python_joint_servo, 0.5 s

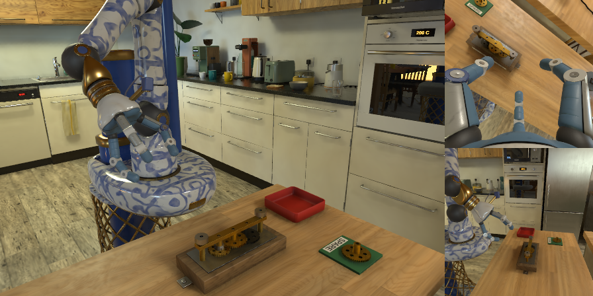R joints 77 -7 22 131 58 54 -5, 395 -187 1073, 67 17 -72, 12 -98 -12, 85, tips 0 -55 147, 41 24 147, -41 24 147. Torso joints 509. Base. Camera 932 -462 1288, -72 62 -31, 65 76 -2
arm.servo_j([1.351, -0.123, 0.377, 2.292, 1.011, 0.947, -0.090])
arm.gripper.move(0.085)
arm.move_thumb(0.000, -0.055, 0.147)
arm.move_index(0.041, 0.024, 0.147)
arm.move_middle(-0.041, 0.024, 0.147)
torso.move(0.509)
base.move(0.000, 0.000, 0.000)

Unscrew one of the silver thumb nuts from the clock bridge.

arm.servo_j([1.159, 0.101, 0.632, 2.014, 0.224, 0.830, 0.905])
arm.gripper.move(0.057)
arm.move_thumb(0.000, -0.040, 0.147)
arm.move_index(0.030, 0.017, 0.146)
arm.move_middle(-0.030, 0.017, 0.146)
